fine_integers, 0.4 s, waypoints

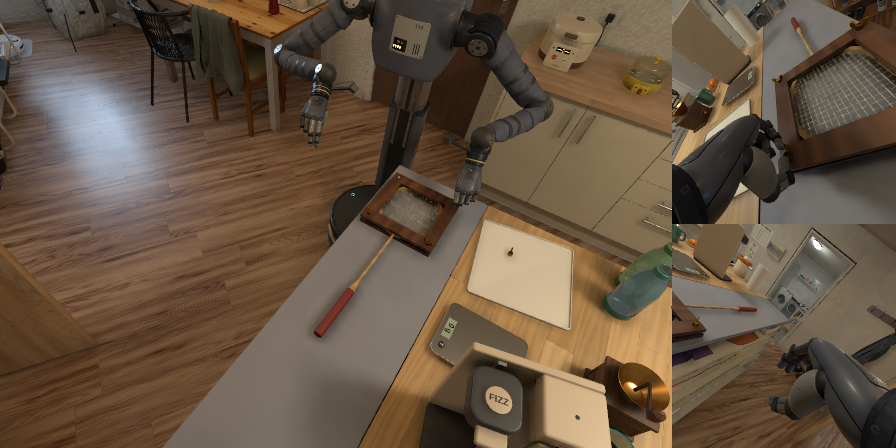R 506 -131 164, 37 10 -93, 89 24 38, 42, tips 15 18 124, 24 75 126, 6 75 126, -10 40 66, -22 39 59. L 402 352 43, 1 1 -100, -99 -14 -1, 3, tips 17 -35 103, 18 -62 108, 6 -44 74, -10 -40 66, -21 -39 59. Base. Camera 1412 364 967, -59 -26 -76, -47 88 7
50584,-13085,16391,17505,22788,4518,4192,1506,1828,12431,2385,7492,12551,629,7547,12587,-990,3992,6610,-2168,3941,5930,40182,35246,4328,-23613,20508,24,337,1743,-3463,10259,1796,-6214,10781,639,-4386,7421,-975,-4008,6584,-2130,-3866,5937,0,0,0

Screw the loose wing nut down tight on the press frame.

50861,-13000,16293,17520,22800,4470,4191,1513,1791,12429,2377,7550,12546,626,7548,12584,-991,3995,6622,-2152,3940,5932,40381,35177,3385,-15050,27560,41,729,1911,-2853,11055,1798,-6192,10771,634,-4347,7390,-981,-4011,6582,-2107,-3859,5934,31,28,5
